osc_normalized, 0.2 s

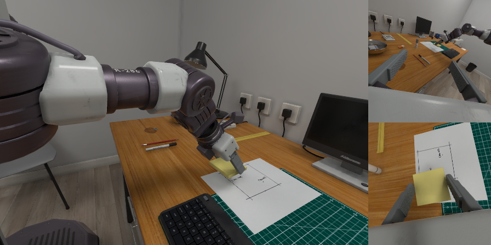R 667 -388 79, 63 8 -77, 12 -99 -1, 75. L 370 144 206, 65 -76 -8, -76 -65 5, 104. Camera 346 -697 348, 45 83 -34, 89 -46 4

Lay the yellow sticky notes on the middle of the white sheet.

[0.222, -0.119, -0.050, -0.002, 0.002, -0.089, -0.25, 0.000, 0.000, 0.000, 0.000, 0.000, 0.000, -1.00]
